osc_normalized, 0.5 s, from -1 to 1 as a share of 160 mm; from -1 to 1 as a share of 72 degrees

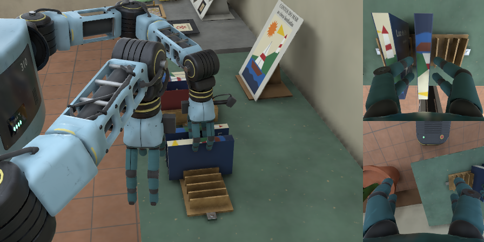R 392 -126 283, 0 0 -100, 0 100 0, 112, tips 19 -66 131, 19 66 131, -19 66 131, -19 -66 131. L 482 193 127, 0 0 -100, 20 -98 0, 36, tips 19 26 131, 19 -26 131, -19 -27 131, -19 26 131. Base. Camera 496 -691 764, -6 84 -55, 100 6 -2

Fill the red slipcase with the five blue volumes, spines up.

[0.000, 0.000, 0.000, 0.000, 0.000, 0.000, -1.00, 0.000, 0.000, 0.000, 0.000, 0.000, 0.000, 0.000, 0.000, 0.000, 0.000, 0.000, 0.000, 0.006, 0.006, -0.006, 0.000, 0.000, 0.000, 0.50, 0.000, -0.023, -0.004, 0.000, 0.030, -0.007, 0.000, 0.036, -0.006, 0.000, -0.031, -0.006, 0.000, 0.000, 0.000]
